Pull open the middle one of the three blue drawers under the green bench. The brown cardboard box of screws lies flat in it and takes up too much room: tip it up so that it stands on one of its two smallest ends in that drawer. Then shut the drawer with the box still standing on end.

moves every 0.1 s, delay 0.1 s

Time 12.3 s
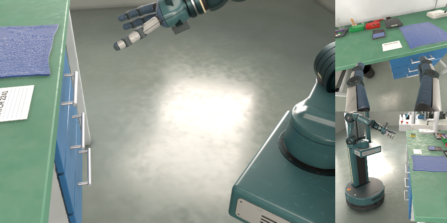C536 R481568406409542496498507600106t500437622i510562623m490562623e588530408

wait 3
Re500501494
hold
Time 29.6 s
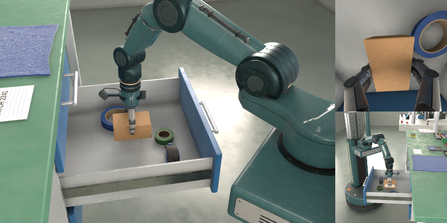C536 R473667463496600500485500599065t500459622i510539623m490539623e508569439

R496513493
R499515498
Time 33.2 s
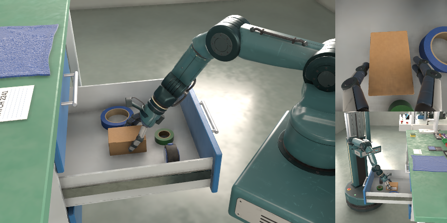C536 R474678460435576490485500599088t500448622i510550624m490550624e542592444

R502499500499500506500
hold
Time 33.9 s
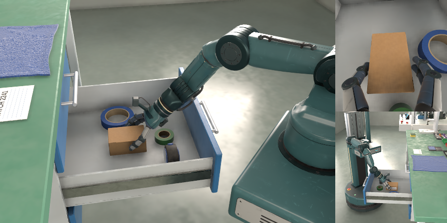C536 R475678460430571489485500599080t500453622i510547624m490547624e545594444

Rt500495500i500501500m500501500
Rt500505501i500495500m500495500
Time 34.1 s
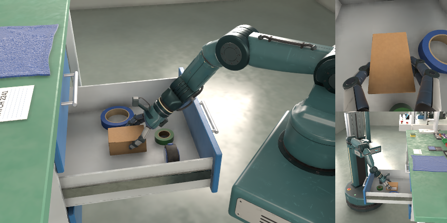C536 R475678460430571489485500599070t500456622i510541624m490541624e545594444

Rt500522499i500484499m500484499
Rt500539491i500470494m500470494
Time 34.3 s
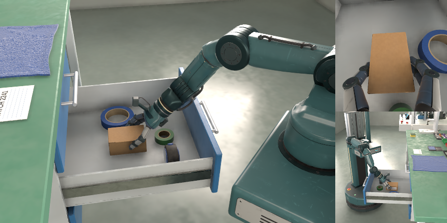C536 R475678460430571489485500599069t500456623i510540624m490540624e545594444

hold
Rt500538490i500469494m500469494
hold
Rt500537490
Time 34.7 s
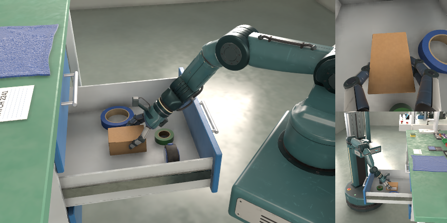C536 R475678460430571490485500599066t500459622i510539623m490539623e545594443

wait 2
R499496499
R498491498
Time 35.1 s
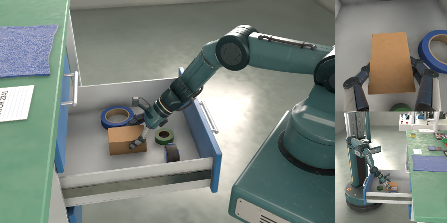C536 R475678460430571490485500599065t500459622i510539623m490539623e545594443

R496482496498502500500
R494476495495505499500
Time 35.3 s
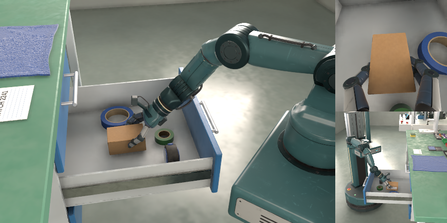C536 R474676459430571489486501599065t500459622i510539623m490539623e545593443

R492473494491508499500
R492473494488511499500
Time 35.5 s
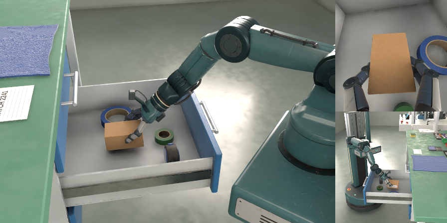C536 R472669458430571489493508599065t500459622i510539623m490539623e543586442

R494479495487513498500
R496486496486514498500
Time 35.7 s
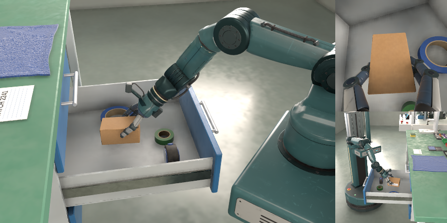C536 R470664457430571489503518598065t500459622i510539623m490539623e542581442

R498492498481519497500
R500496499475525496500
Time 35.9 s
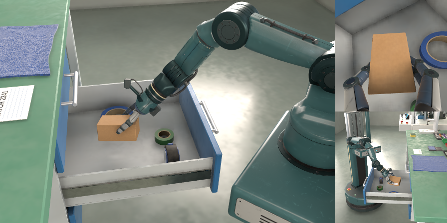C536 R469663457431571489517531593065t500459622i510539623m490539623e540579442

R500498499470530496500
R500499499467534496500
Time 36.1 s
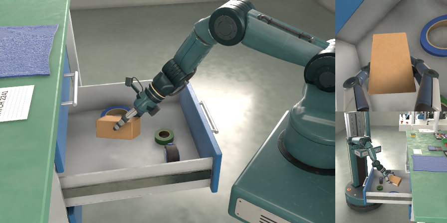C536 R469663456431571489533545583065t500459622i510539623m490539623e539578442

R501498500466535495500
R501498500466534495500
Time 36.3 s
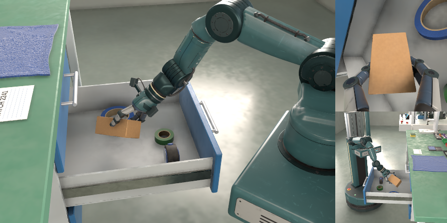C536 R469663456430571489554562557065t500460622i510539623m490539623e538576443

R500498499466534495500
R501498499466535495500
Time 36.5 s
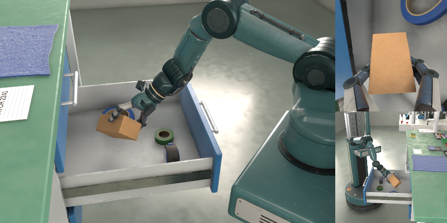C536 R469663456430571489568570523065t500460622i510539623m490539623e535574445

R501498500466535495500
R501498500466534495500
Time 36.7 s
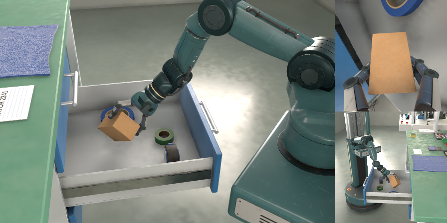C536 R469663457430571489571566476065t500460622i510539623m490539623e532572446

R500498499466534495500
R501498499466535495500
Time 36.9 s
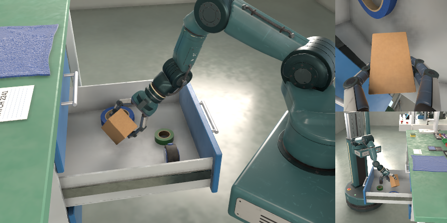C536 R469663457430571489566557450065t500460622i510539623m490539623e531572446

R501498500466535495500
R501498500467533496500
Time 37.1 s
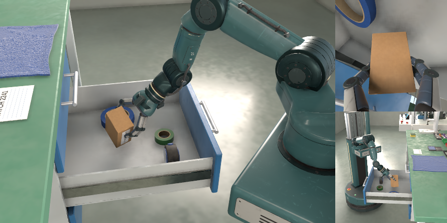C536 R469663456430571489545531416065t500460622i510539623m490539623e529570447

R501498499472528497500
R501498499479521497500
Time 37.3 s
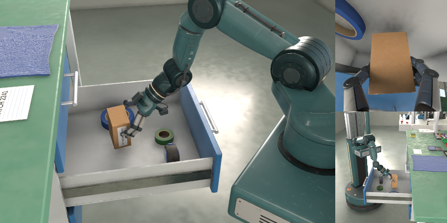C536 R469663456430571489530515406065t500460622i510539623m490539623e528570448

R500498500489511498500
hold
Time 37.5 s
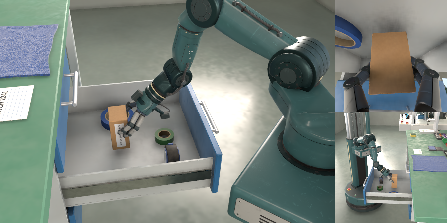C536 R469663457430571489516501401065t500459622i510539623m490539623e527569448

hold
hold
R502502499500500501500
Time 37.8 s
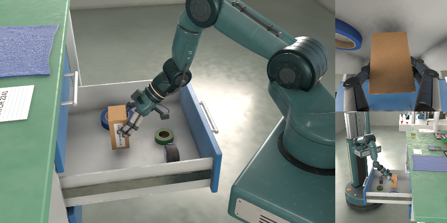C536 R469663457430571489516500401065t500459622i510539623m490539623e527569448

R501506499
R501509500
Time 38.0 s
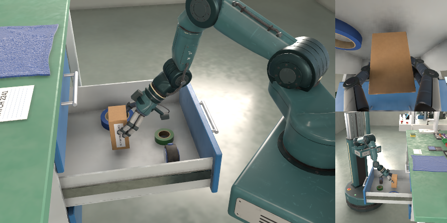C536 R469663456430571489516500401065t500459622i510539623m490539623e527570448

R501511500500500500500
R501509500
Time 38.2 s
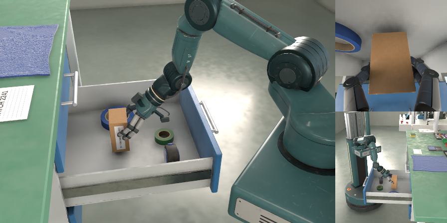C536 R469666456430571489516500401065t500460622i510539623m490539623e526572449

R501506499
R501503499
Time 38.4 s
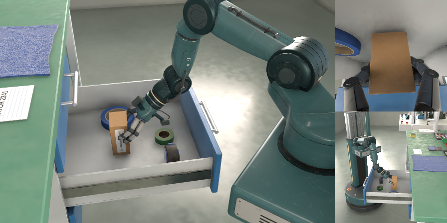C536 R469669457430571489516500401065t500459622i510539623m490539623e525575450

R501501499
hold
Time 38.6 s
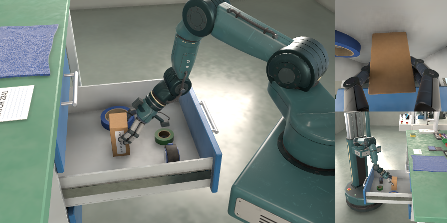C536 R469670456430570489516500401065t500459622i510539623m490539623e525576450

hold
R501498500
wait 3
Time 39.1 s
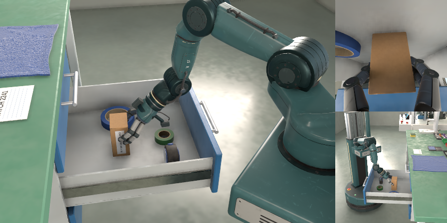C536 R469670456430570489516500401066t500459622i510539623m490539623e525576450

R500500499t500523497i500480498m500480498
Rt500504500i500497500m500497500
Rt500499500i500501500m500501500
Rt500498500i500503500m500503500
Rt500498500i500504500m500504500
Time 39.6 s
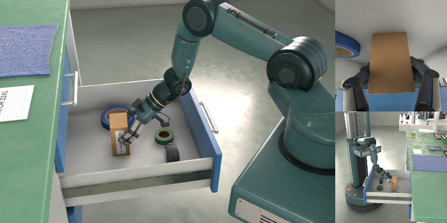C536 R469670456430571489516500401069t500457622i510540623m490540623e525576450

Rt500495500i500506500m500506500
Rt500493500i500507500m500507500
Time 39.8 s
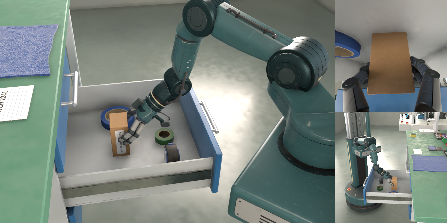C536 R469670456430571489516500401073t500455622i510542623m490542623e525576450

R501499500
Rt500498500
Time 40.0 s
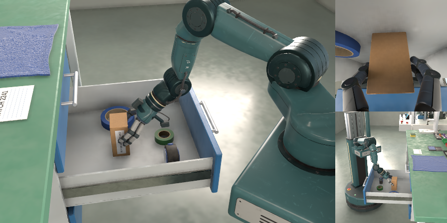C536 R469670456430571489516500401081t500451622i510547624m490547624e525576450

hold
hold
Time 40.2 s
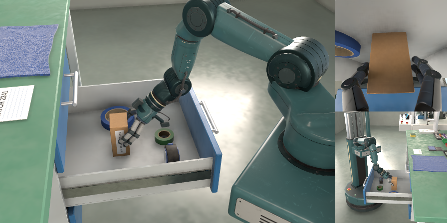C536 R469670456430571489516500401084t500450622i510548624m490548624e525576450

hold
R501498500
R504496500
R509492500
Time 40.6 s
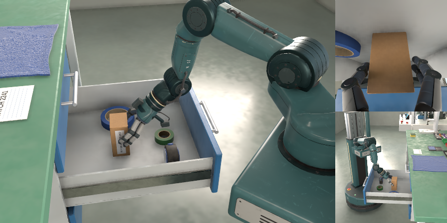C536 R470669457430571489516500401084t500450622i510548624m490548624e526575450

R515486501
R520479502500500499500
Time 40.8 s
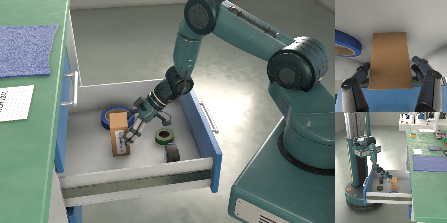C536 R472667457430571489516500401084t500450622i510548623m490548623e528572450

R524472503500500498500
R526468504500500496500
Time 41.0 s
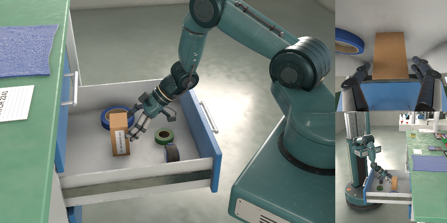C536 R475664457430571489515500401084t500450622i510548623m490548623e530569450

R528465505501500494500
R531467505501500492500
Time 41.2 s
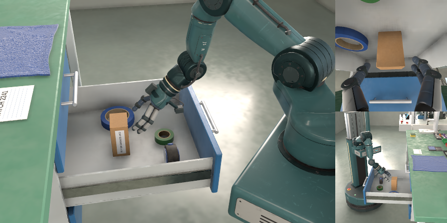C536 R483655459433574490515500401084t500450622i510548623m490548623e538557448

R536474506501500491500
R541482508501500493500
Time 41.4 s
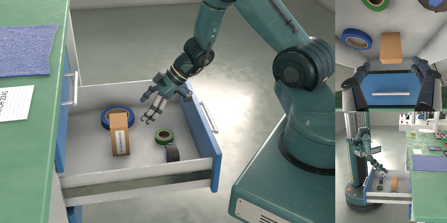C536 R488649459436577490515500401084t500450622i510548623m490548623e541553447

R546490509500499496500
R550497509500499500500
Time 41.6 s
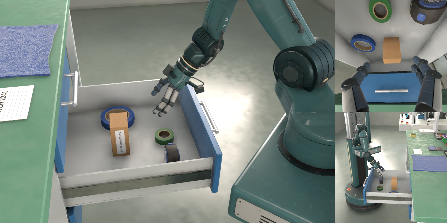C536 R499644462441580491515500401084t500450622i510548623m490548623e551547447

R552500509499500504500
R551501509499500507500
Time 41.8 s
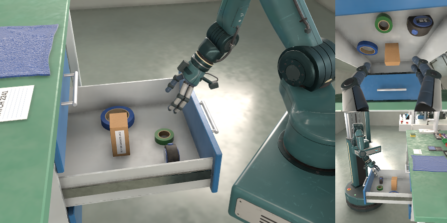C536 R511644464440580491515500401084t500450622i510548623m490548623e559547449

R548504509499500508500
R542509508499500507500
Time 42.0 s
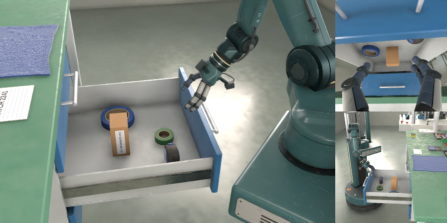C536 R522645466436576491515500401084t500450622i510548623m490548623e568549453

R533516506499499505500
R523522504499500504500
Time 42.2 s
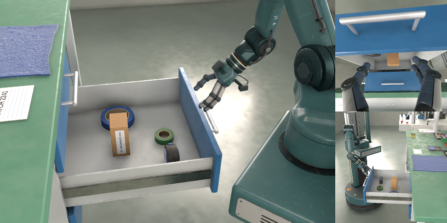C536 R530647468432572490515500401084t500450622i510548623m490548623e575553457

R515525502
R508523500500500500500
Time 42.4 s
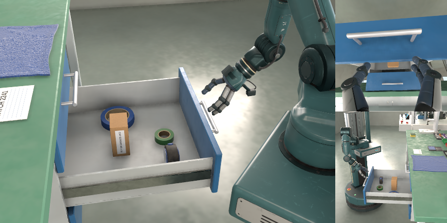C536 R535653469430570489515500401084t500450622i510548623m490548623e578558461

R504516500
R502509500
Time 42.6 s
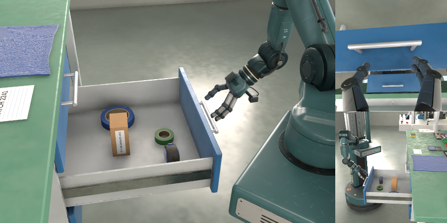C536 R536656469430570489515500401084t500450622i510548623m490548623e578560462

R501504500
hold
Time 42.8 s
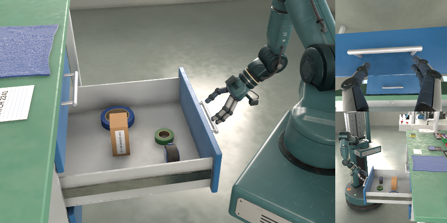C536 R537659469430570489515500401084t500450622i510548623m490548623e578562463

hold
R500499499
hold
R500500499
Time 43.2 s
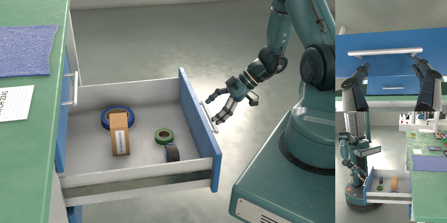C536 R537659469430571489515500401084t500450622i510548623m490548623e578563464

hold
R499500499
hold
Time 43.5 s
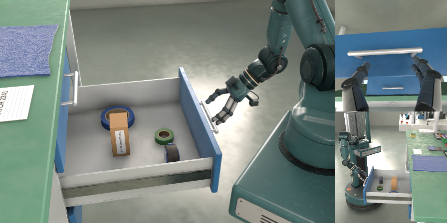C536 R537659469430571489515500401084t500450622i510548623m490548623e578563464

hold
R500499499
R499499499
R497499498
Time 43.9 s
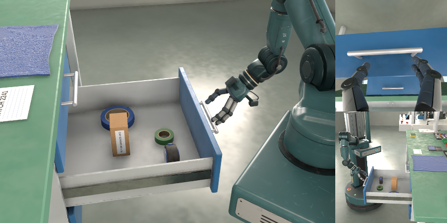C536 R537659469430571489515500401084t500450622i510548623m490548623e578563464

R494500498
R489500497
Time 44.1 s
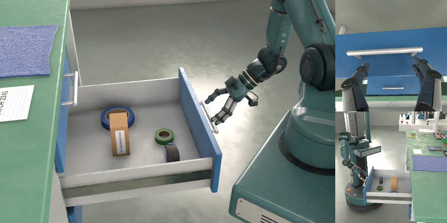C536 R536659469430571489515500401084t500450622i510548623m490548623e577563464

R484499496
R478499495e483500495
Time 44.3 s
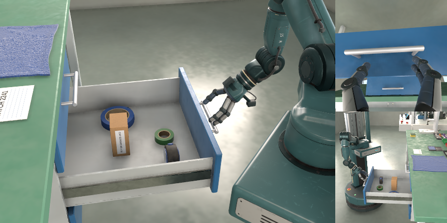C536 R534659468430571489515500401084t500450622i510548623m490548623e576563464

R471499494
R462499492
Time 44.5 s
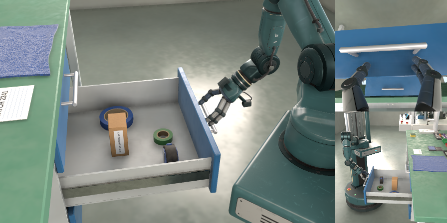C536 R530659468430571489516500401084t500450622i510548623m490549623e572562463

R455499491
R450499490
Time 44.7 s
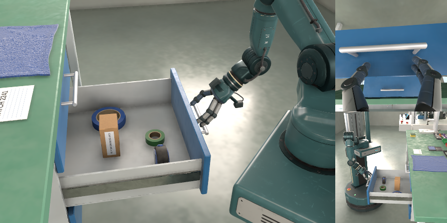C536 R520659466430571488516500401084t500450622i510548623m490549623e562562461

R447499490
R446499490
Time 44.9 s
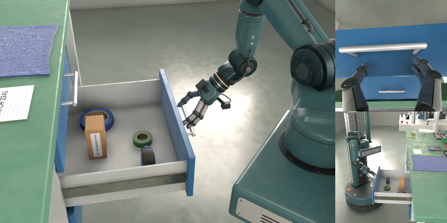C536 R509659464430571488516500401084t500450622i510548623m490549623e552563459

R447499490
R447499489
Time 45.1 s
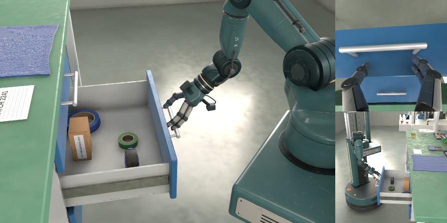C536 R498659462430571488516500401084t500450622i510548623m490549623e544563456

R446499489
R446499489
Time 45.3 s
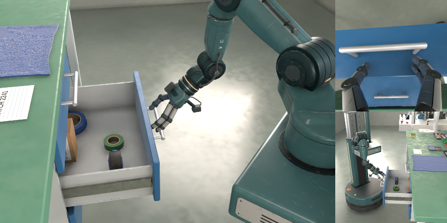C536 R487659460430571488516500401084t500450622i510548623m490549623e536564453

R446499489
R446499489
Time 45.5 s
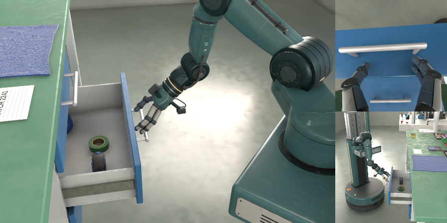C536 R478659458430571488516500401084t500450622i510548623m490549623e532565451

R447499490
R451499490
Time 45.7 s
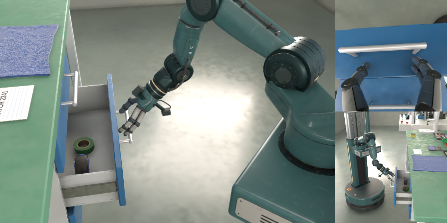C536 R467659456430571488516499401084t500450622i510548623m490548623e525566448

R456498491
R463498492
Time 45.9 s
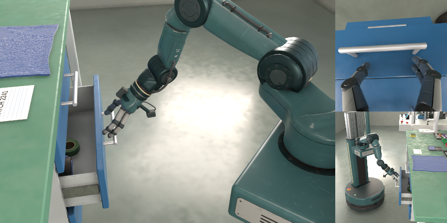C536 R454659453431571488516499401084t500450622i510548623m490548623e516569443

R469498494m500501500
R475498495
